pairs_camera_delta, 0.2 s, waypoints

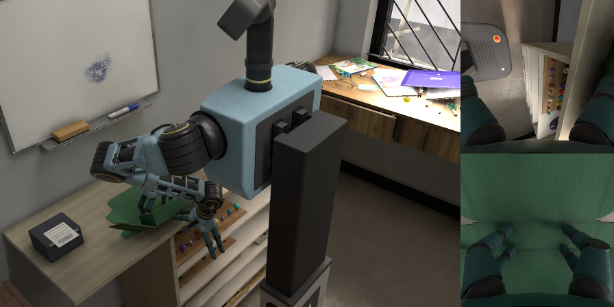R -257 198 1521, 1 84 55, 65 -42 63, 74, tips 19 -45 131, 19 45 131, -19 45 131, -19 -45 131. L -110 268 1409, -25 66 71, -71 -62 33, 112, tips 19 94 114, 19 -94 113, -19 -95 113, -19 91 115. Base. Camera 1865, 0 -84 -55

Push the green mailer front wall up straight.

R: position x=+0 y=+5 z=+3 rotation rx=-0.1 ry=+0.2 rz=+0.1 grip=+1 thumb thumb_x=+0 thumb_y=+0 thumb_z=+0 index index_x=+0 index_y=+1 index_z=+1 middle middle_x=+0 middle_y=+0 middle_z=+0 ring ring_x=+0 ring_y=-3 ring_z=+0 | L: position x=-21 y=-34 z=-1 rotation rx=+0.0 ry=-0.2 rz=+0.3 thumb thumb_x=+0 thumb_y=+1 thumb_z=-2 index index_x=+0 index_y=+0 index_z=+0 middle middle_x=+0 middle_y=+0 middle_z=+0 ring ring_x=+0 ring_y=+3 ring_z=-3 | base forward=+0 left=+0 turn_left=+0.0
